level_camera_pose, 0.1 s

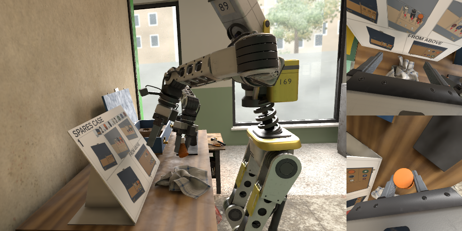R 11 355 1002, -27 94 -20, 72 34 61, 42. L -78 223 775, -42 91 4, 11 0 99, 110. Base. Camera 403, -1 19 98, 100 6 0
R503589501473594480572534561042 L480556444458591504511500599110 B500500500

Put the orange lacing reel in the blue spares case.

R503589500467594487563532571033
